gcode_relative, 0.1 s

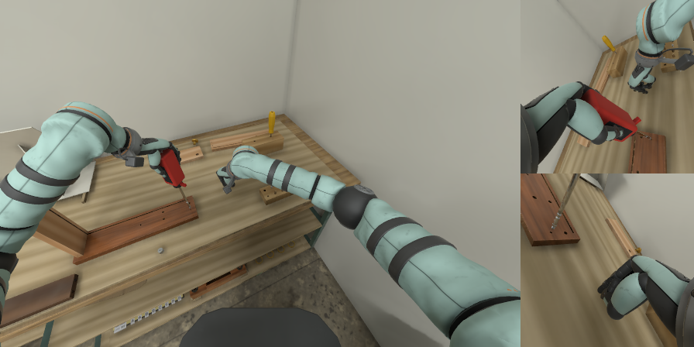R 539 123 72, 1 1 -100, 67 74 1, 0, tips 18 37 67, 15 41 105, 5 37 62. L 464 243 243, 0 -6 -100, -94 34 -2, 35, tips 12 -16 104, 16 -63 105, 3 -64 105. Base. Head 0 42. Camera 116 2 586, 69 0 -72, 0 -100 0

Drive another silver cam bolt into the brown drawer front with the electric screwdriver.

T2 G91 G1 X0.2 Y0.1 Z-1.9 A0.0 B0.0 C0.0 S20.1
